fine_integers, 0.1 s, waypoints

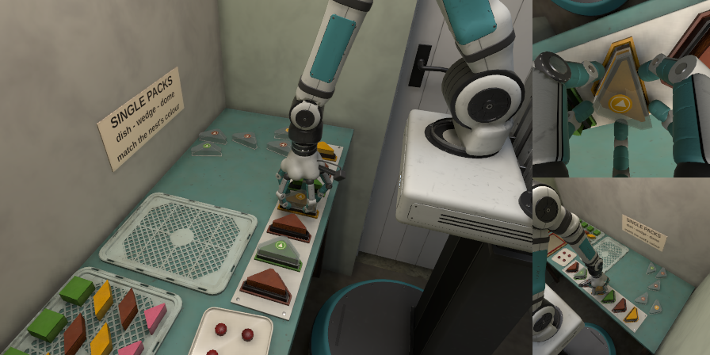R 381 48 39, 0 0 -100, 95 32 0, 66, tips 0 -41 146, 39 -11 146, 25 32 146, -24 33 146, -39 -13 146. Base. Camera 234 736 662, 26 -74 -62, -94 -33 0
38068,4798,3931,-18349,-25468,10,6569,0,-4100,14584,3855,-1147,14595,2498,3236,14609,-2414,3271,14597,-3887,-1278,14598,0,0,0

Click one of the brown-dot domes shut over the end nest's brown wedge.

38076,4849,4104,-18502,-25357,-22,7066,0,-4305,14585,4030,-1234,14590,2613,3404,14605,-2463,3343,14592,-4073,-1290,14598,-10,-8,0
